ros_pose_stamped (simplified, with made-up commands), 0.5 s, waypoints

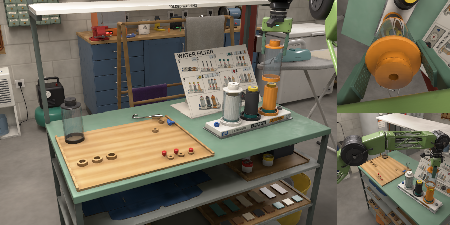R 984 -333 295, 0 0 -100, 66 75 0, 73. Base. Camera -148 559 592, 87 -33 -38, -36 -93 0
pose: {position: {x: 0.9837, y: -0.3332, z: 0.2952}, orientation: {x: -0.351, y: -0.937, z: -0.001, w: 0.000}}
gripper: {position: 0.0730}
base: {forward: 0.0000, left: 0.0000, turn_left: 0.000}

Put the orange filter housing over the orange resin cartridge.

pose: {position: {x: 0.9856, y: -0.3424, z: 0.2829}, orientation: {x: -0.340, y: -0.940, z: -0.003, w: 0.000}}
gripper: {position: 0.0612}
base: {forward: 0.0000, left: -0.0001, turn_left: 0.000}
